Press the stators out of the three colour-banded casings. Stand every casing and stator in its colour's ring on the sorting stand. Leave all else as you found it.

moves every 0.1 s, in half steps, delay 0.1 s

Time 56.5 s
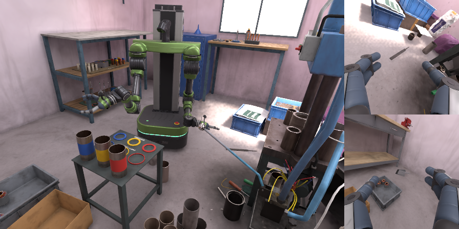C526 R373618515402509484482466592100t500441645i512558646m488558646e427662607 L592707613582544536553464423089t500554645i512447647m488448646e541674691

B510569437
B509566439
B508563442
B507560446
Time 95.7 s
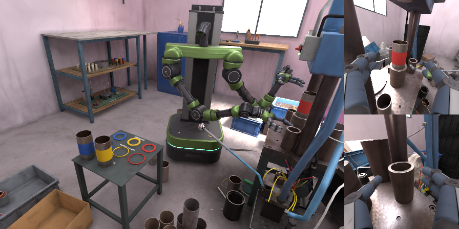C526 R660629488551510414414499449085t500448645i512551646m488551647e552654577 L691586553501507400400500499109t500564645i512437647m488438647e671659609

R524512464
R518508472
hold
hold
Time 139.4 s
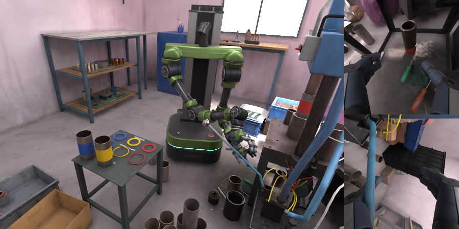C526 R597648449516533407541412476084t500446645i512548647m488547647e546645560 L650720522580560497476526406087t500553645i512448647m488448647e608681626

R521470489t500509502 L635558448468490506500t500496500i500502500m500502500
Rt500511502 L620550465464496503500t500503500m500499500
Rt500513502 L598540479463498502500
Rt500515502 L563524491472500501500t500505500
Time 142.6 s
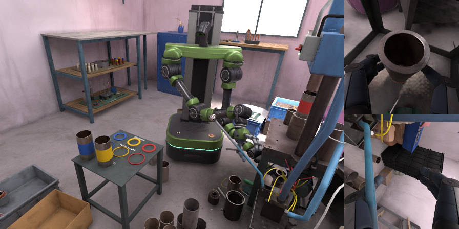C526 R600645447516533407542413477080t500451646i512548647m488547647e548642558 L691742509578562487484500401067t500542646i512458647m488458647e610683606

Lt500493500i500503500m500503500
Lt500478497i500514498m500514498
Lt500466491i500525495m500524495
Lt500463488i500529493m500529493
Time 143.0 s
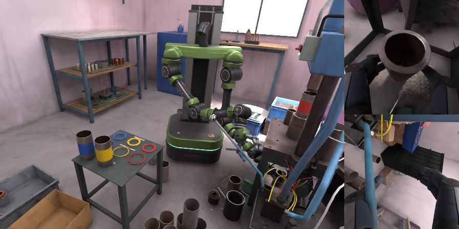C526 R600645447516533407542413477079t500451646i512548647m488547647e548642558 L691742509578562487484500401064t500541646i512460647m488460647e610683606

Rt500512500 Lt500463488i500531493m500531492
hold
Li500531492
hold
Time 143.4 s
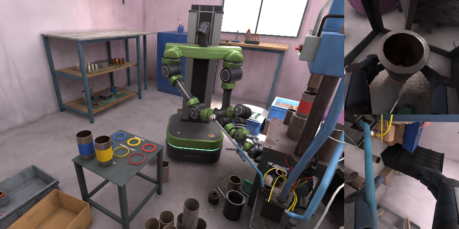C526 R600645447516533407542413477079t500452645i512548647m488547647e548642558 L691742509578562487484500401061t500539645i512460647m488460647e610683605

hold
Rt500510501
hold
hold
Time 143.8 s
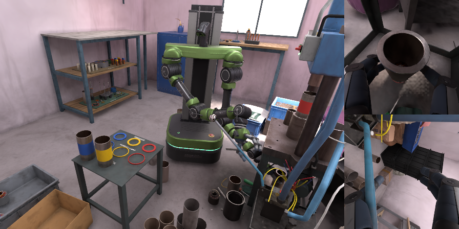C526 R600645447516533407542413477078t500452645i512548647m488547647e548642558 L691742509578562487484500401061t500539645i512460647m488460647e610683605

Rt500510501
hold
Rt500510501
hold
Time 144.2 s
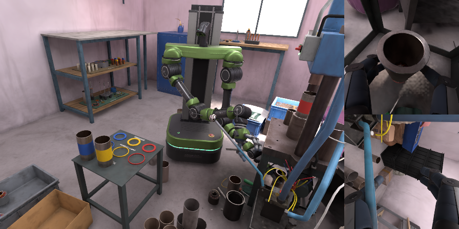C526 R600645447516533407542413477079t500451645i512548647m488547647e548642558 L691742509578562487484500401061t500539645i512460647m488460647e610683605

hold
Rt500510501
hold
hold
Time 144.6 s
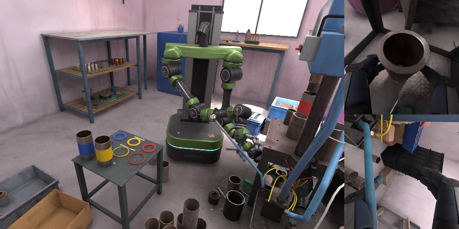C526 R600645447516533407542413477079t500451645i512548647m488547647e548642558 L691742509578562487484500401061t500539645i512460647m488460647e610683605

hold
Rt500509501
hold
hold
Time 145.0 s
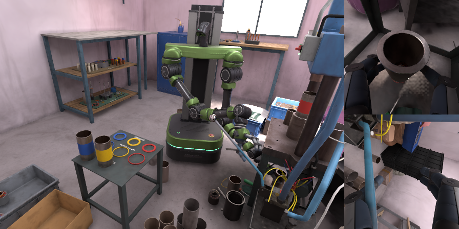C526 R600645447516533407542413477079t500451645i512548647m488547647e548642558 L691742509578562487484500401061t500539645i512460647m488460647e610683605

hold
hold
Rt500510501
hold
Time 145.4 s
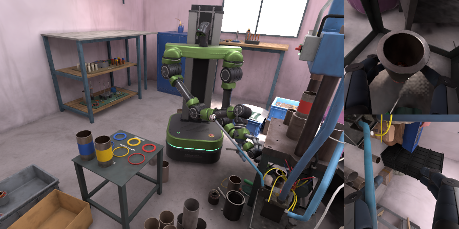C526 R600644447516533407542412477080t500451645i512548647m488547647e548642558 L691742509578562487484500401061t500539645i512460647m488460647e610683605

hold
hold
hold
L500488500
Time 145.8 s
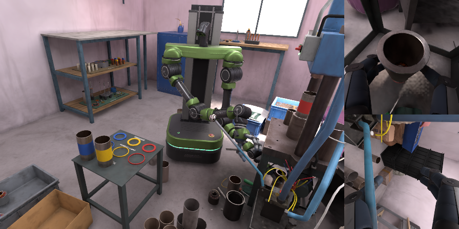C526 R600644447516533407542412477080t500451645i512548647m488547647e548642558 L691742509578562487484500401061t500539645i512460647m488460647e610683605

L500476500
L500460500
L508446505
Rt500511502 L543442527504492491500
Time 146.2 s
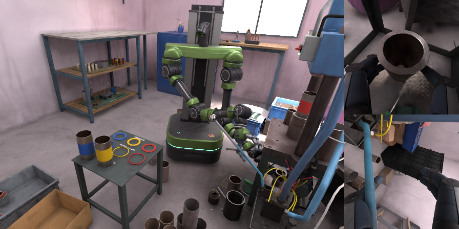C526 R600645447516533407543413477080t500451645i512548647m488547647e548642558 L691741509577563488484500401061t500539645i512460647m488461647e610683606

L574458558509480487500
L564486592518474496500
Rt500512501 L525518607522472510500
L454534592524482527500
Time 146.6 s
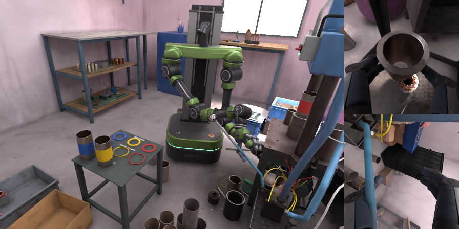C526 R600645447516533407543413477081t500450646i512548647m488547647e548642558 L700736516580560496491505401061t500539645i512460647m488461647e610683606

L395538559523492540500
L354518518518504548500
Rt500512501 L334496488514514548500
L330472469509520549500
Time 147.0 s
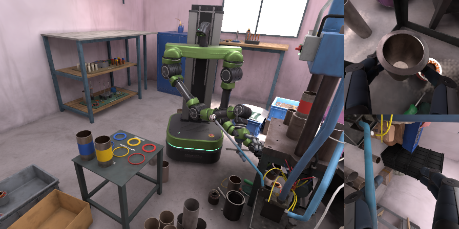C526 R600645447516533407543413477080t500451646i512548647m488547647e548642558 L689743529568573510496517401061t500539645i512460647m488461647e606683612

L331454460506526548500
L333438456504528547500
L338424455503532546500
L345408455500532545500
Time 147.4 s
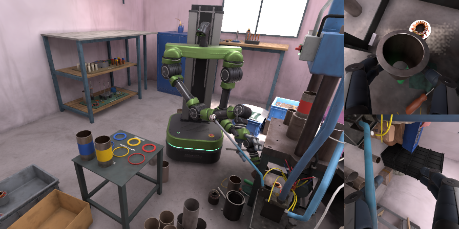C526 R600645447516533407542413477080t500451646i512548647m488547647e548642558 L662739524548588507480518404061t500539645i512460647m488461647e605682616

L351396458499532543500
Rt500512500 L361380462496530543500
L371368467493530542500
L386354472492530540500
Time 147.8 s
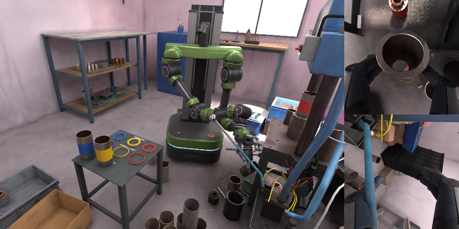C526 R600645447516533407542413477079t500451646i512548647m488547647e548642558 L638725517527596500461511409061t500539645i512460647m488461647e607682615

L400344475490528541500
Rt500510501 L420332482488526538500
L439322486485524536500
L465316489480522532500
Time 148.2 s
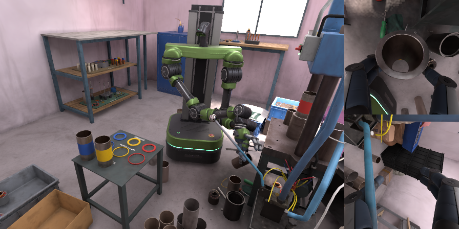C526 R600645447516533407542413477078t500452645i512548647m488547647e548642558 L622704513505600493446497416061t500539645i512460647m488461647e609683608

Rt500509501 L485312491476522527500
L510314489472522520500
L532316487470522512500
L553324479463524502500
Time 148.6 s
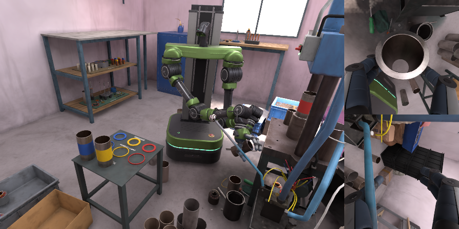C526 R600645447516533407542413477079t500451645i512548647m488547647e548642558 L618676510488598482439479424061t500539645i512460647m488461647e613682595

L566332470459526490500
L576342455451528479500
L583354441447530467500
L588370426443530458500
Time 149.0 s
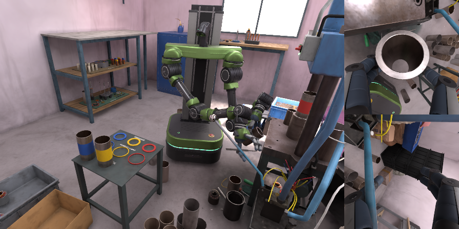C526 R600645447516533407542413477079t500451645i512548647m488547647e548642558 L625653506486593466431466436061t500539645i512460647m488461647e624677578

Rt500509502 L592388417444528448500
L600416419447522439500
L606442429454516434500
L604472451465508437500
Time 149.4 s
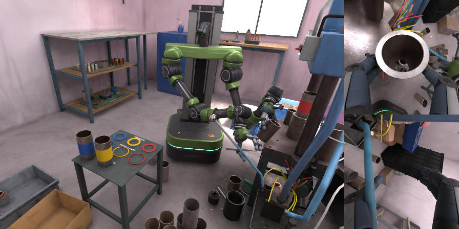C526 R600645447516533407542413477081t500450646i512548647m488547647e548642558 L642633491501579438412471462061t500539645i512460647m488461647e635669567

L596496476478500446500
Rt500512501 L578510496488496458500
L557514509494494471500
L533508512
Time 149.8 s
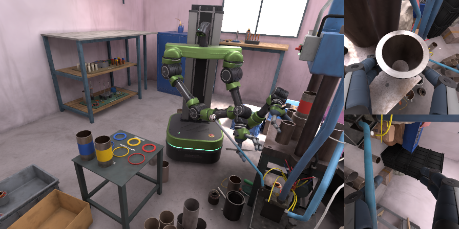C526 R600645447516533407542413477081t500449646i512548647m488547647e548642558 L657631484519565427406491468061t500539645i512460647m488461647e637669568

Rt500512501 L515500509499496491500
hold
hold
hold
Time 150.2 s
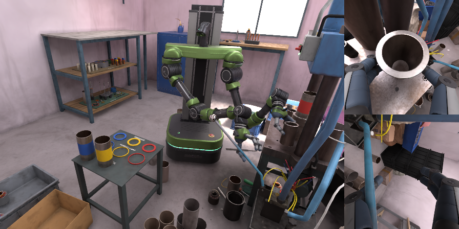C526 R600645447516533407542413477080t500450646i512548647m488547647e548642558 L663633485527562427406500465061t500539645i512460647m488461647e636670570

Rt500512501
hold
hold
L497488507
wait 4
L498500504
L498512504
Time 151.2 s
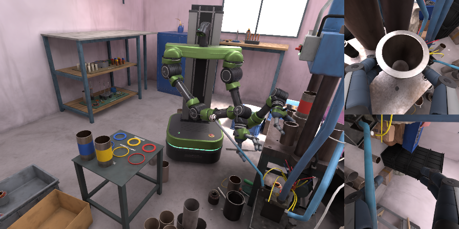C526 R600645447516533407542413477080t500451646i512548647m488547647e548642558 L663633485528562427406500465061t500539645i512460647m488461647e636670570

L498520504
L498520504
L498512504
L499512503t500473494i500524495m500523496
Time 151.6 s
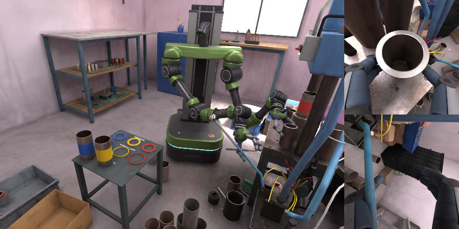C526 R600645447516533407542413477080t500451646i512548647m488547647e548642558 L663637485528562427406500465061t500539645i512460647m488461647e634672573

L499506503t500491499i500509499m500508499
Lt500501500i500499500m500499500
Lt500502500i500498500m500498500
Lt500502500i500496500m500496500
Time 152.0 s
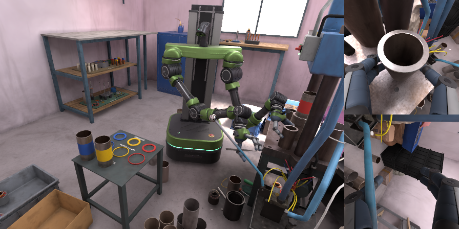C526 R600645447516533407542412477080t500451646i512548647m488547647e548642558 L663639485528562426406501465063t500541645i512460647m488461647e633673574

Lt500503500i500495500m500495500
Lt500505500
Li500498500
hold
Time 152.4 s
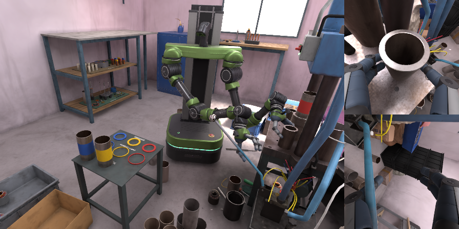C526 R600645447516533407542412477080t500451646i512548647m488547647e548642558 L663639485528562426406501465072t500545645i512455647m488456647e633673574

Rt500512500 Lt500500501m500499500
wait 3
Rt500510501
hold
R499492503 L497492507t500506500i500494500m500494500
R481512512t500510501 L492482517
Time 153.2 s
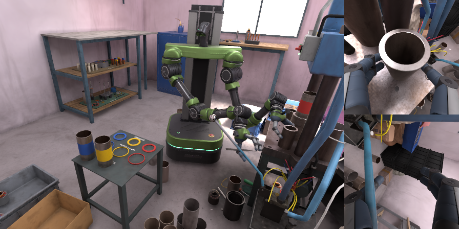C526 R600645447516533407542412477078t500452645i512548647m488547647e548642558 L663639485528562427406500465074t500546646i512455647m488455647e633673574

R458542524 L487466532
R437576535t500509501 L480448548
R430584553t500506501 L472444565499506506500
R430572577t500503501 L459454578497512514500
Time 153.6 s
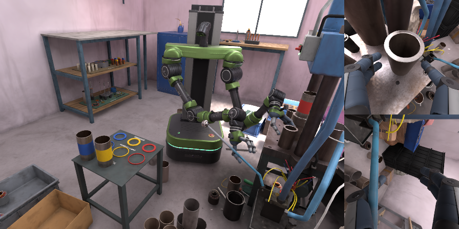C526 R594652451517532407541412478072t500459646i512548647m488547647e544649561 L661634490528562426406500465085t500552646i512449647m488449647e634672574

R441534603501502497500t500491500i500506500m500506500 L446478576492522529500
R455490625500500496500t500485500i500507500m500508500 L437506561486530542500
R473442623499500484500t500485499m500507500 L430518539477536550500
R494400603497498464500 L428516517468534555500
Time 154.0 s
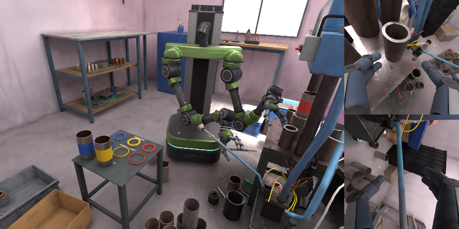C526 R585657467517532407540411477085t500450647i512553647m488553647e535663573 L652631501509561421404484477086t500552646i512449647m488449647e636674578

R512368580497496446500 L426506492461528555500
R526354564496492434500 L424494465453518553500
R534348559497488431500 L425492436449506539500
R543350558499484430500 L424496408448490518500
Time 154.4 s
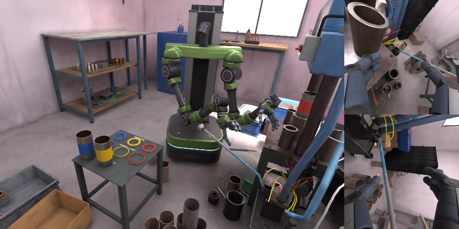C526 R588638480527523407514403480093t500444646i512554647m488555647e533666577 L640632499481542411411454498086t500552646i512449647m488449647e627679590

R553352561501480431500 L432506403454476494500
R561358563504476431500 L441516417462466469500
R570366567510472433500 L458522444472464456500
R580374568514468435500 L476522473480468453500
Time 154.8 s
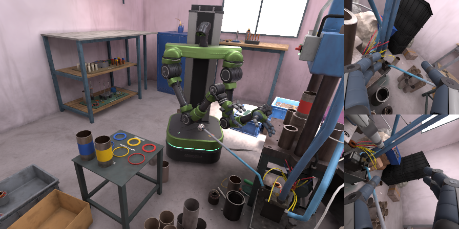C526 R597614489543510410479405479093t500444646i512554647m488555647e536663574 L629632485492519402410456498086t500552646i512449647m488449647e615682597

R595386568520464438500 L490518492488476462500
R607398565526460444500
R621410561533460447500
R632422557540460451500
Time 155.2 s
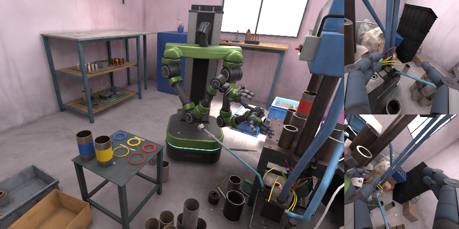C526 R610598499559503419456417465093t500444646i512554647m488555647e541657570 L628635482508512401405472489086t500552646i512449647m488449647e611682604

R642438553546460457500 L501498502
R649452546551462461500
R654466543556464465500
R658478538559468470500
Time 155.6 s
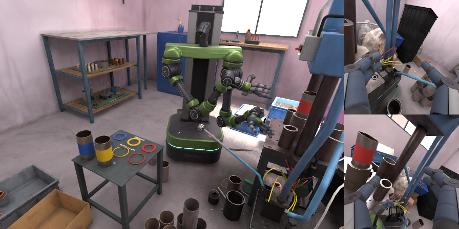C526 R633587507575503434448441438093t500444646i512554647m488555647e549648566 L628635482508512401404473489086t500552646i512449647m488449647e610683604

R660490537565472476500
R662502536566476480500
R649510534563480484500
R625514530554486488500
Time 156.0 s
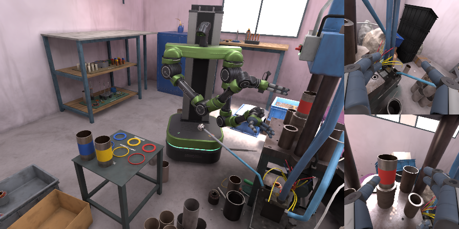C526 R662585514587511451454479414093t500444646i512554647m488555647e559638565 L628635482508512401404473489086t500552646i512449647m488449647e610683604

R588514520538492493500
R551510513521496496500
hold
hold
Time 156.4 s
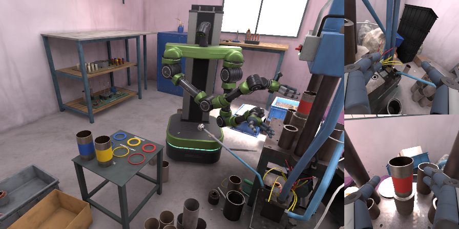C526 R676587517589517459458499409093t500444646i512554647m488555647e565631566 L628635482508512401404473489086t500552646i512449647m488449647e610683604

hold
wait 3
L498500501
hold
hold
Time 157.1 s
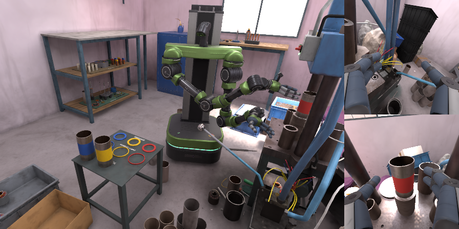C526 R676588517590517459458500409093t500444646i512554647m488555647e565631566 L628635482508512401404473489086t500552646i512449647m488449647e610683604

L500500500
hold
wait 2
R517504494
R537512484
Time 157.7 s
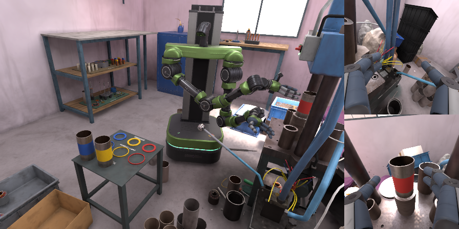C526 R676588517590517459458500409093t500444646i512554647m488555647e565631566 L628636482508512401404473489086t500552646i512449647m488449647e610683604

R554518478
R560522475
R558520476
R550518478
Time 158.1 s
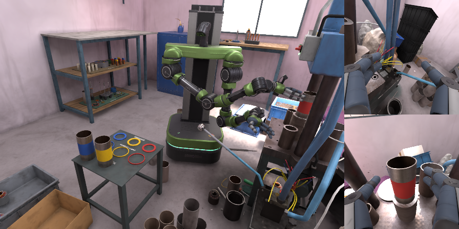C526 R683590514590517459458500409093t500444646i512554647m488555647e567625565 L628636482508512401404473489086t500552646i512449647m488449647e610683604

R539514483
R529510489
R517504494
hold
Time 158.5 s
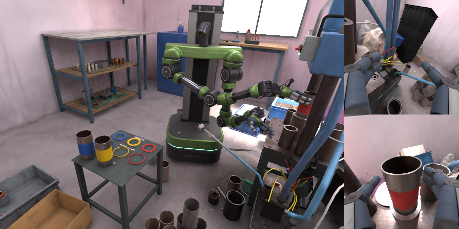C526 R691593510590517459458500409093t500444646i512554647m488555647e570619565 L628636482508512401404473489086t500552646i512449647m488449647e610683604

hold
Rt500503500i500497500m500497500
Rt500504500i500496500m500496500 L498498501
Rt500504500i500496500m500496500
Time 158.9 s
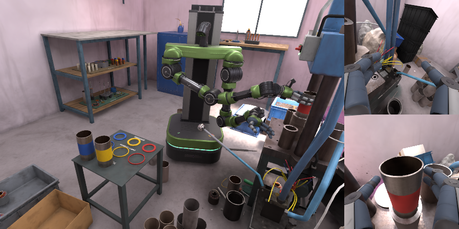C526 R692594510590517459458500409091t500445646i512553647m488554647e571617564 L628636482508512401404473489086t500552646i512449647m488449647e610683604

Rt500504500i500496500m500496500
Rt500504500i500496500m500496500
Rt500504500i500496500m500496500
Rt500504500i500495500m500496500
Rt500504500i500495500m500495500
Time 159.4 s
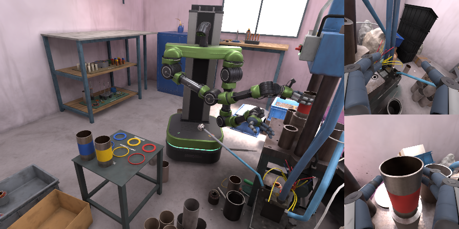C526 R692593510590517459458500409082t500450646i512549647m488549647e571617564 L628636482508512401404473489086t500552646i512449647m488449647e610683604

Rt500504500i500500499
Rt500504500i500501500m500501500
Rt500500499i500499500m500500499
Rt500513499i500488500m500489500
Rt500526495i500476498m500476498
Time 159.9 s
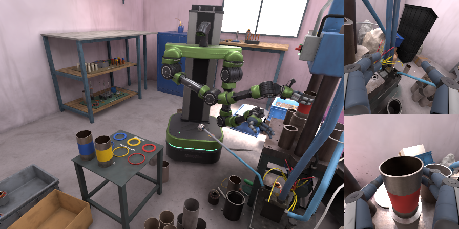C526 R692594510590517459458500409076t500455646i512548647m488548647e571617564 L628636482508512401404473489086t500552646i512449647m488449647e610683604

Rt500537490i500469495m500469495
hold
Rt500537489i500468494m500468494
Rt500536490
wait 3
R498490501
R498482501
R498468501
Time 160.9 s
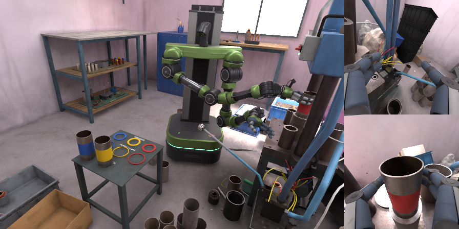C526 R692594510590517459458500409071t500458645i512545647m488546647e571617564 L628636482508512401404473489086t500552646i512449647m488449647e610683604

R493452504 L494498501501500497500t500501500
R475446513 L473508498505504490500t500496500i500503500m500503500
R448448518 L445524494512508481500t500499500i500501500m500501500
R409460502500502500500 L412550496525512468500t500495500i500504500m500505500
